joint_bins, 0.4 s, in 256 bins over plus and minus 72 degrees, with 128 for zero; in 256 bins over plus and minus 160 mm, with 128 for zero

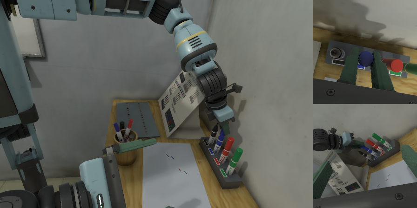R joints 61 -14 -73 58 120 -20 140, 420 332 244, 7 99 -10, 75 -12 -65, 110. L joints 15 95 -40 93 53 -44 -89, 337 711 153, 23 45 -86, 89 -46 0, 20. Torso joints 490. Base. Camera 563 194 503, -68 55 -49, 58 81 11

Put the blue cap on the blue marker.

128 127 128 127 128 128 127 255 128 120 129 122 123 128 126 0 128 128 128 128
